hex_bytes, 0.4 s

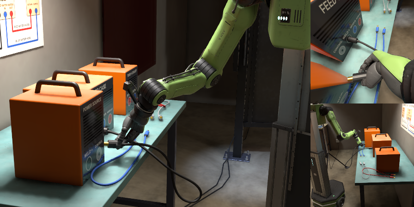R -122 522 1398, -61 72 -33, 10 48 87, 15, tips 0 29 123, 21 57 126, 4 62 127, -10 43 56. Base. Camera 588, 0 27 96, 100 -1 0

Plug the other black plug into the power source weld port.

7BA78082681E7D581FFB2800800800800800800800800800800800800800800800
